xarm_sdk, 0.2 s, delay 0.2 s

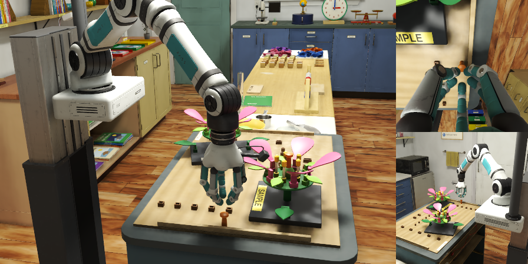R 575 -371 96, 0 0 -100, -81 -59 0, 23, tips 0 -19 147, 18 -6 147, 11 16 146, -11 16 147, -18 -6 146. Base. Camera 770 -1396 634, -23 92 -33, 97 23 -3
arm.set_servo_cartesian([574.9, -371.1, 96.4, -179.9, 0.0, -54.2])
arm.set_gripper_position(121)
arm.move_thumb(0.0, -19.1, 146.8)
arm.move_index(18.2, -6.1, 146.8)
arm.move_middle(11.4, 15.7, 146.2)
arm.move_ring(-11.3, 15.6, 146.6)
arm.move_little(-17.7, -5.7, 146.2)
base.move(0.0, 0.0, 0.0)

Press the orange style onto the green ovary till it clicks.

arm.set_servo_cartesian([575.0, -370.5, 63.9, -179.9, 0.1, -54.2])
arm.set_gripper_position(179)
arm.move_thumb(0.0, -25.0, 146.8)
arm.move_index(23.2, -8.1, 146.8)
arm.move_middle(13.8, 19.2, 146.2)
arm.move_ring(-13.8, 19.1, 146.6)
arm.move_little(-23.7, -7.6, 146.2)
base.move(-0.2, -0.2, 0.0)
